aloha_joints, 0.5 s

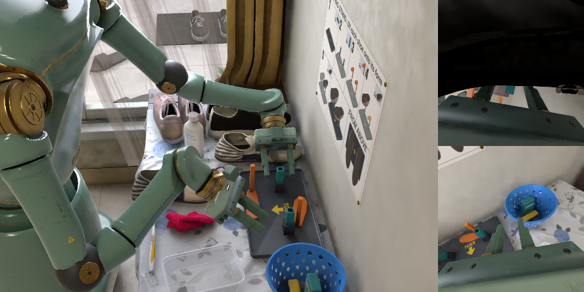R joints 43 24 -48 116 13 -101 93, 613 -155 157, 80 -16 -57, -20 -98 0, 28. L joints 57 8 -5 46 104 -95 111, 663 110 65, 13 -89 -43, 99 15 0, 55. Torso joints 88. Base. Camera 587 -969 1028, -6 77 -63, 100 8 0
[0.997, 0.135, -0.082, 0.797, 1.816, -1.662, 1.944, 0.50, 0.746, 0.413, -0.844, 2.021, 0.219, -1.757, 1.631, 0.26, 0.088, 0.000, 0.000, 0.000]

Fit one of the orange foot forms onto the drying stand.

[0.963, 0.180, -0.079, 0.911, 1.862, -1.718, 2.038, 0.50, 0.801, 0.411, -0.843, 2.000, 0.346, -1.769, 1.513, 0.26, 0.088, 0.000, 0.000, 0.000]
